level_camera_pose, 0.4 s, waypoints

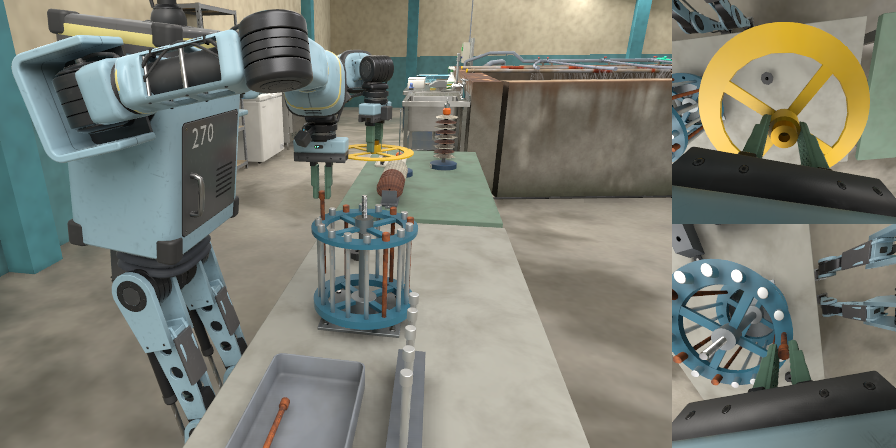R -34 288 999, -1 100 0, -98 0 19, 15. L 105 246 1317, -1 100 1, 51 0 86, 37. Base. Camera 571, 0 34 94, 100 1 0
R491572500499600500402500519015 L526561579499600501551500586037 B500500500

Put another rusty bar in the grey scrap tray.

R491532498500600499402500519000 L526561579499600501551500586028
